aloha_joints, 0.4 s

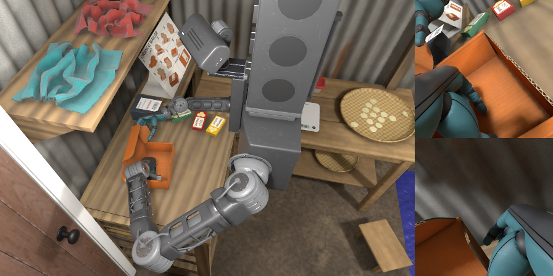R joints -2 26 -13 113 61 -35 41, 524 -103 141, 16 92 -35, 99 -17 1, 37, tips 15 11 125, 15 83 125, 6 43 74, -10 40 66. L joints 61 38 -89 100 81 -43 -27, 452 23 28, 0 -1 -100, -12 99 -1, 20, tips 15 -22 124, 15 -71 125, 7 -43 74, -10 -40 66. Torso joints 745. Base. Camera 65 652 1216, 12 -59 -80, -98 -19 -2
[1.072, 0.666, -1.553, 1.747, 1.418, -0.755, -0.479, 0.21, 0.015, -0.022, 0.124, 0.015, -0.071, 0.125, 0.007, -0.043, 0.074, -0.010, -0.040, 0.066, -0.040, 0.458, -0.226, 1.967, 1.068, -0.605, 0.715, 0.39, 0.015, 0.011, 0.125, 0.015, 0.083, 0.125, 0.006, 0.043, 0.074, -0.010, 0.040, 0.066, 0.745, 0.000, 0.000, 0.000]

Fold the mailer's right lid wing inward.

[1.056, 0.664, -1.561, 1.735, 1.415, -0.741, -0.494, 0.20, 0.013, -0.024, 0.124, 0.016, -0.073, 0.126, 0.007, -0.043, 0.074, -0.010, -0.040, 0.067, -0.057, 0.382, -0.220, 1.993, 0.888, -0.608, 0.825, 0.39, 0.015, 0.011, 0.125, 0.015, 0.084, 0.125, 0.006, 0.043, 0.074, -0.010, 0.041, 0.065, 0.744, 0.000, 0.000, 0.000]
